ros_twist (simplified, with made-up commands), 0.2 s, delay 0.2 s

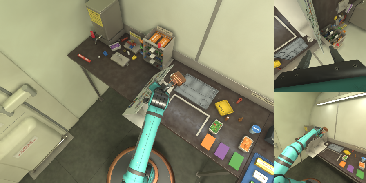R 520 96 1179, 72 26 -64, 14 85 50, 60. Base. Camera 44 -64 2041, 39 27 -88, 46 -89 -6

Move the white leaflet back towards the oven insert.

twist: {linear: {x: 0.011, y: 0.046, z: -0.079}, angular: {x: 0.00, y: 0.00, z: 0.00}}
gripper: {position: 0.060}
cmd_vel: {linear: {x: 0.000, y: 0.000}, angular: {z: 0.00}}
